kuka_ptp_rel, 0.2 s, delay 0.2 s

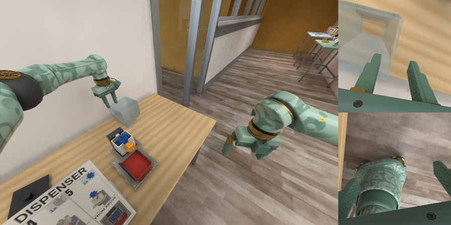R joints 85 53 -76 122 -136 119 -153, 421 -221 223, 0 0 -100, 0 -100 0, 110. L joints 108 36 -116 44 140 -97 -77, 633 410 228, 0 0 -100, -93 36 0, 40. Torso joints 286. Base. Camera 171 12 610, 75 11 -66, 15 -99 0

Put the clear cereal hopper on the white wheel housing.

R: PTP_REL {A1 0.00, A2 0.03, A3 0.02, A4 0.06, A5 0.00, A6 0.00, A7 0.02}
L: PTP_REL {A1 -2.44, A2 -0.05, A3 0.33, A4 0.58, A5 -2.72, A6 3.63, A7 -0.55}
